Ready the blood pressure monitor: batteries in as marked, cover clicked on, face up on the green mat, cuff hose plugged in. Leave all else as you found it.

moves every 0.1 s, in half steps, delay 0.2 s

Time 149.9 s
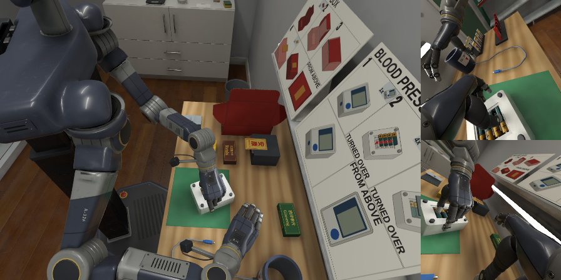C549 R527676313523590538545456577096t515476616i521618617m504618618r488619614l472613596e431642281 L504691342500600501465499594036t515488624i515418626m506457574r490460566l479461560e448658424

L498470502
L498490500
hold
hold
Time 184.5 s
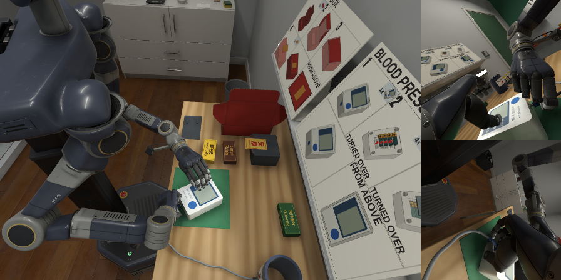C549 R476698338542587526453496588002t518534606i519557608m506545562r490543556l478542551e396644302 L493681352540571441460571558054t515488624i521419626m504418625r488418622l473416609e401671440

L499502496513502508500
L503504493525502517500
L507506493531500522500
R500498502498500502500 L506506489536500525500e599492516
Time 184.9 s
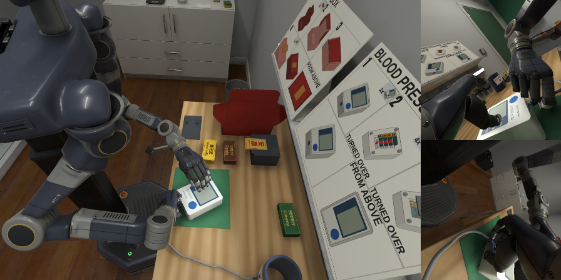C549 R476698338542587526453496588002t518534606i519557608m506545562r490543556l478542551e396644302 L493681351536576446458565564054t515488624i521419626m504418625r488418622l473416609e403672442

L510506488540498528500
L510508486547498532500
Rt501506498 L512508486547498532500
L508508487538500527500
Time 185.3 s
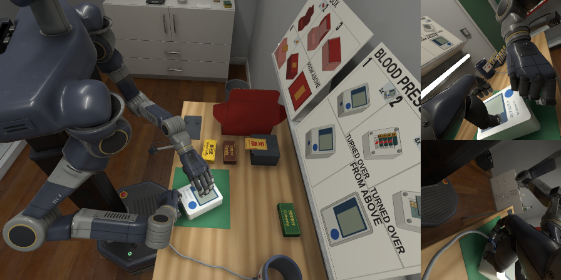C549 R476698338541587526453496588002t518534606i519557608m506545562r490543556l478542551e396644302 L494684349518594472448534579054t515488624i521419626m504418625r488418622l473416609e425670445

L503508492529500518500
L500510498516500510500
L498514500
R498498502498500502500 L498516502
